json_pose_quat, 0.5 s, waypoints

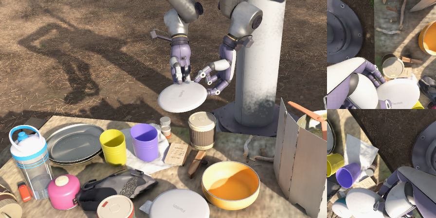R 443 -97 178, 78 60 -18, -15 -10 -98, 4, tips 18 37 136, 23 59 138, 5 57 137, -11 28 71. L 442 -18 192, 77 -54 -34, 31 -16 94, 40, tips 16 -24 137, 25 -80 138, 5 -79 138, -11 -31 88. Camera 1308 470 735, -68 -51 -53, -56 83 -8
{"right": {"position": [0.443, -0.097, 0.178], "rotation": [0.575, -0.687, 0.345, -0.280], "gripper": 0.004, "thumb": [0.018, 0.037, 0.136], "index": [0.023, 0.059, 0.138], "middle": [0.005, 0.057, 0.137], "ring": [-0.011, 0.028, 0.071]}, "left": {"position": [0.442, -0.018, 0.192], "rotation": [0.514, 0.719, 0.394, 0.251], "gripper": 0.040, "thumb": [0.016, -0.024, 0.137], "index": [0.025, -0.080, 0.138], "middle": [0.005, -0.079, 0.138], "ring": [-0.011, -0.031, 0.088]}}

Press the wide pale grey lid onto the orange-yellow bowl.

{"right": {"position": [0.442, -0.097, 0.178], "rotation": [0.575, -0.684, 0.348, -0.283], "gripper": 0.000, "thumb": [0.017, 0.072, 0.120], "index": [0.022, 0.042, 0.129], "middle": [0.005, 0.042, 0.128]}, "left": {"position": [0.442, -0.018, 0.193], "gripper": 0.029, "thumb": [0.016, -0.030, 0.137], "index": [0.025, -0.074, 0.138], "middle": [0.005, -0.072, 0.138]}}
